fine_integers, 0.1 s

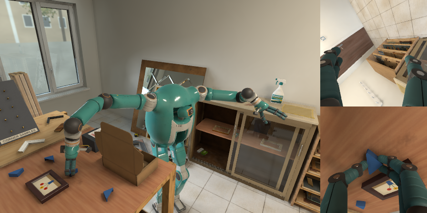R 311 -777 24, -5 -17 -98, 98 -22 -1, 19, tips 0 -19 146, 12 16 147, -12 17 147. L 560 393 130, 65 45 -62, -75 21 -63, 126, tips 0 75 145, 12 -74 147, -12 -74 147. Base. Camera 1111 -770 637, -80 47 -38, 50 87 2
31102,-77741,2423,23631,18935,-2219,1913,0,-1943,14555,1152,1641,14665,-1152,1719,14676,55961,39261,12985,-15571,16168,-1776,12610,0,7513,14545,1151,-7407,14654,-1151,-7408,14654,0,0,0

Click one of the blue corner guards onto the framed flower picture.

31099,-77742,2418,23630,18935,-2220,342,0,-1053,14216,1151,1043,14439,-1151,1111,14452,55959,39263,12992,-15571,16167,-1776,12610,0,7515,14544,1152,-7410,14652,-1151,-7410,14652,-10,-5,0
